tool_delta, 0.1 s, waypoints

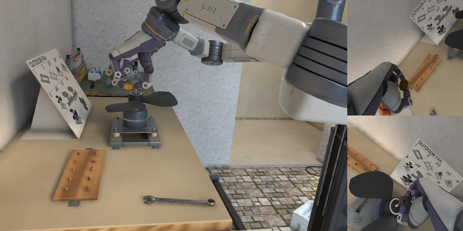R -128 222 1050, 1 100 -2, -99 0 -16, 14, tips 17 26 107, 18 66 108, 6 45 63, -10 43 56, -22 42 51. L -91 157 659, 0 100 0, 98 0 -20, 12, tips 17 -28 106, 18 -66 109, 6 -45 63, -11 -43 56, -22 -42 51. Base. Camera 414, 2 31 95, 100 -6 0

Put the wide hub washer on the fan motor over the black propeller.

R501496523500515500486t500510496i502489495m500500500r500500500l500500500 L500500499500500500488t500496498i501506498m500500500r501501500l501501500 B500500500
